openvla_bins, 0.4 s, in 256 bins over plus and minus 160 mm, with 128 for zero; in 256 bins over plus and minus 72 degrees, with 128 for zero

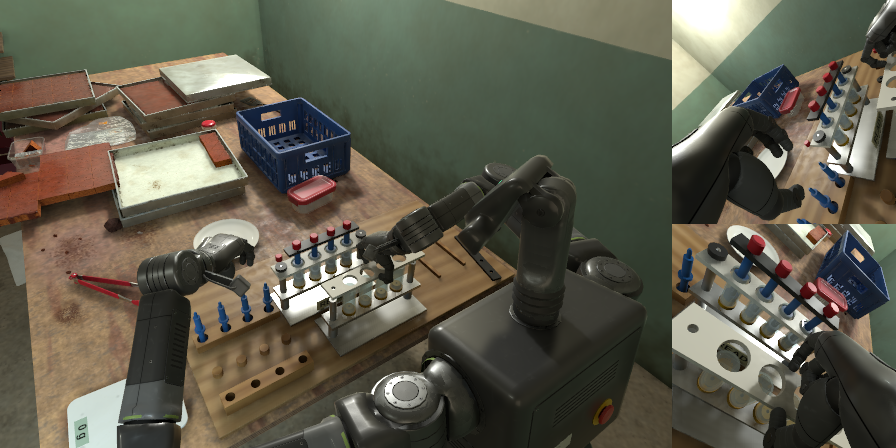R 89 113 1007, -1 78 62, -54 -53 66, 28, tips 16 18 107, 16 77 108, 6 45 63, -10 43 56, -22 41 51. L -192 98 863, 9 53 84, -27 83 -49, 39, tips 15 -20 124, 24 -74 125, 7 -74 125, -10 -40 66, -21 -39 60. Base. Camera 886, 1 -78 -62

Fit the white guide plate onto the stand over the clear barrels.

128 129 128 128 128 128 34 128 128 128 128 128 128 128 128 128 128 128 128 128 128 128 128 128 128 128 128 128 105 128 128 128 128 128 128 128 128 128 128 128 128 128 128 128 128 128 128
